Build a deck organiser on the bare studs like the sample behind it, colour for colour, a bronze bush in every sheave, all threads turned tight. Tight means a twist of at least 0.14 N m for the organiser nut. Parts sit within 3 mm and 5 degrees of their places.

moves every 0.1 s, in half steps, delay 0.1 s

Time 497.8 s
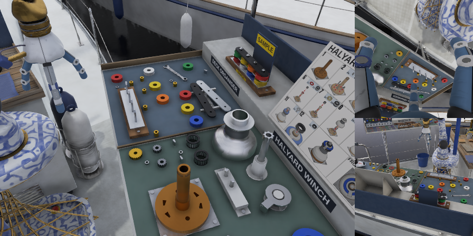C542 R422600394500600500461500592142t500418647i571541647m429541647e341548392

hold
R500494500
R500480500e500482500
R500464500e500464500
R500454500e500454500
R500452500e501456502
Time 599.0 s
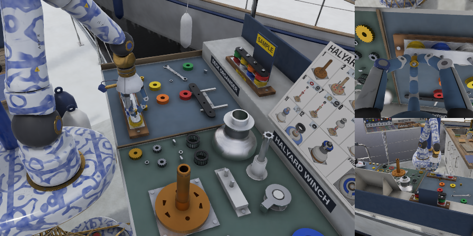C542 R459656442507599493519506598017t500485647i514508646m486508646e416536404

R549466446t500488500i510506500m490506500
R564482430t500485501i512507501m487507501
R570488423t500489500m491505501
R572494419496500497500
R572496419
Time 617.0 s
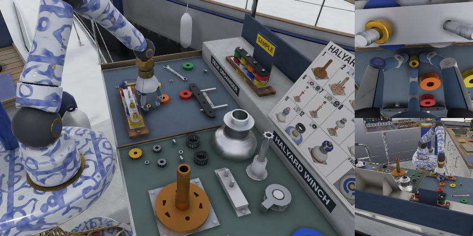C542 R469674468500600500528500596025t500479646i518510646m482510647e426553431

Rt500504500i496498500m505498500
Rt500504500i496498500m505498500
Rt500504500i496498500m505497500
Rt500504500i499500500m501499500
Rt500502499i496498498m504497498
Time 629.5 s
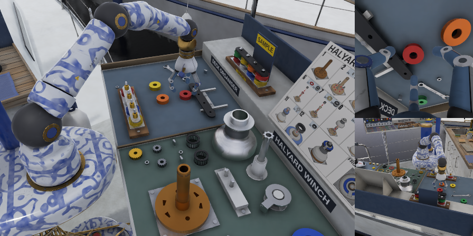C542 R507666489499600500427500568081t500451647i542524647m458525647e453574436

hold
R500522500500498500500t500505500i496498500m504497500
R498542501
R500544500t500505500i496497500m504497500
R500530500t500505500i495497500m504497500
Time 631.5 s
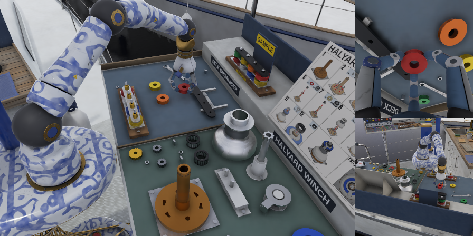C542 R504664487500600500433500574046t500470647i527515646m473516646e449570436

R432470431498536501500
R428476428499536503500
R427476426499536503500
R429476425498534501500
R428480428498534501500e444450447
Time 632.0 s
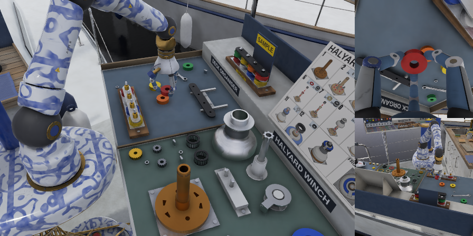C542 R484655467500600501463500593046t500470647i527515646m473516646e431547420

R428482428498536501500
R427484426498536501500
R430488427498534501500
R435492433497530504500
R449496449497520504500
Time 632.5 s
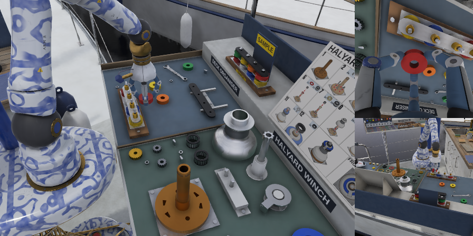C542 R467651450501600501492499600046t500470647i527515646m473516646e421537405

R467498467498510501500
R483498484
hold
hold
R500500500
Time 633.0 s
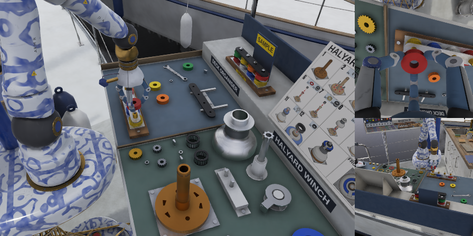C542 R459650442500600500501500600046t500470647i527515646m473516646e418534396

R499502498
R499514498498500501500
R499526498
R500532500499500503500
R500532500
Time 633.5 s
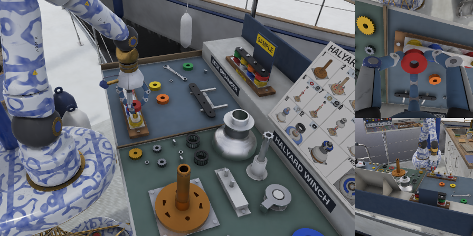C542 R459653442500600499501501600046t500470647i527515646m473516646e418535399

R500530500
R500526500
R502524499
R501524497
R499516498
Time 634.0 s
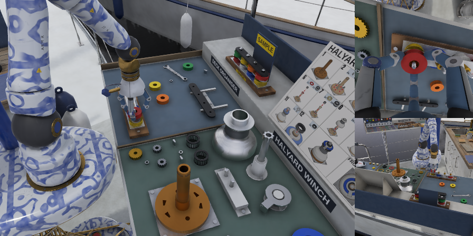C542 R459661442498600499501501600046t500470647i527515646m473516646e421537405

hold
R500500500i485493494m513491495
hold
hold
hold
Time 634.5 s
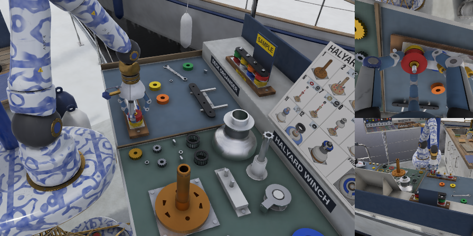C542 R459663441499600499501501600045t500470646i526515646m472516646e421538407

R500500500500506500500t500509497i489494496m510494497
R500500500500512500500t500503499i496498499m504498499
R500500500500514500500t500499500i501500500m499500500
R500498500500514500500i501501500m499500500
R500484500t500498500i501501500m498501500
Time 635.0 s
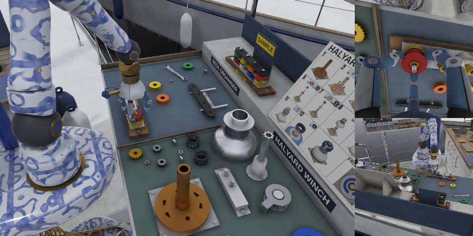C542 R459663442499600499508501600047t500470647i527516647m472516646e421538407

R500466500500504500500t500498500i502501500m498501500
R501440502t500493500i505502500m495503500
R505424511500502500500t500488500i509505500m491505500
R520448533500504500500t500485500i513507500m487508500e492498497
R535488559500504500500i510506500m491505500
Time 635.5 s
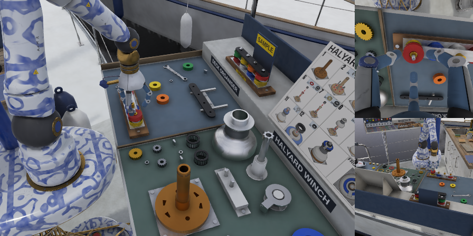C542 R459651442499600499513501599060t500462647i532519647m467519647e418535398

R545520581499504498500m495503500
R550538587499506498500
R553544588502506499500
R554546590502506499500
R551546589502506499500
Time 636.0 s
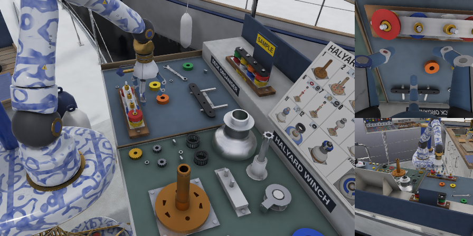C542 R471656462499600498518502598081t500451647i542524647m458524647e423544419

R548544583504506498500
R537534564504504498500e522554551
R526522545
R513512523
R505504506
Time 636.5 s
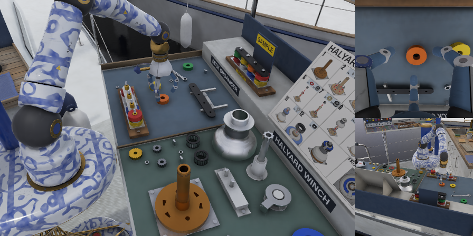C542 R482665481499600499522501598081t500451647i542524647m458524647e431560435

hold
hold
R500524500t500503500i498499500m503499500
R500544500t500505500i496497500m504498500
R500544500t500505500m504498500
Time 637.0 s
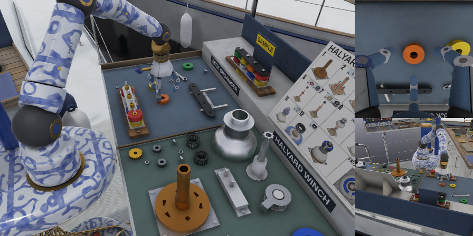C542 R483669482500600500522501598079t500453647i541524647m459524647e432562437

R500530500t500505500i496497500m504497500
R500516500t500505500i495498500m504497500
Rt500505500i495498500m504498500
Rt500505500i495498500m504498500
Rt500505500i496497500m505498500
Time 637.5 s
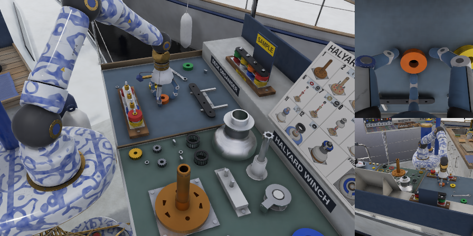C542 R483675482500600500522500598066t500460647i536521647m464520647e433564439

Rt500505500i495497500m504498500
Rt500506500i495497500m504497500
Rt500506500i495497500m504497500
R500498500t500506500i495497500m504497500
R500490500t500506500i495497500m505498500
